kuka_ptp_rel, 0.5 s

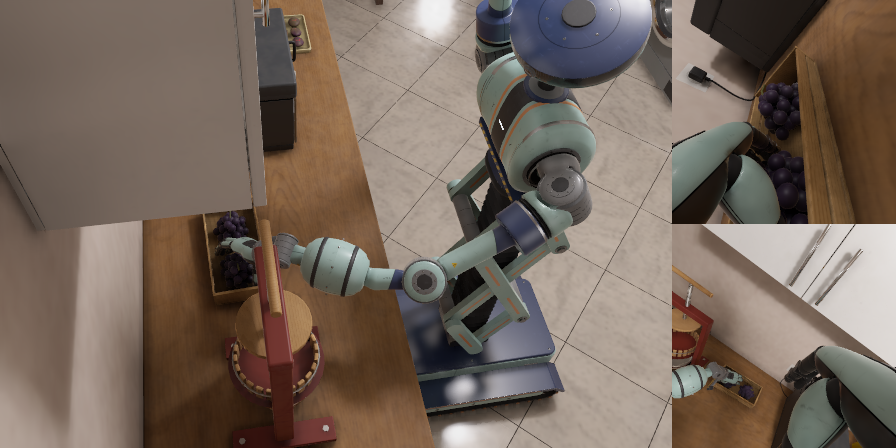R joints 167 1 -94 43 -59 116 -132, 315 -3 734, 0 0 -100, 100 0 0, 96, tips 15 -12 123, 21 106 124, 4 106 125, -13 107 122. L joints 62 16 -53 53 63 -49 -48, 758 106 19, 35 12 -93, -45 89 -6, 96, tips 15 18 120, 21 -112 122, 4 -113 122, -13 -113 118. Torso joints 460. Camera 731 1001 1450, -13 -57 -81, -98 17 4

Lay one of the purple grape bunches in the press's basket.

R: PTP_REL {A1 -0.14, A2 -0.12, A3 -0.06, A4 -0.22, A5 -0.07, A6 -0.03, A7 -0.15}
L: PTP_REL {A1 -0.19, A2 -0.44, A3 0.08, A4 -1.16, A5 0.29, A6 0.57, A7 -0.92}
L: SET_index({index_x 0.7, index_y -0.5, index_z -1.4})
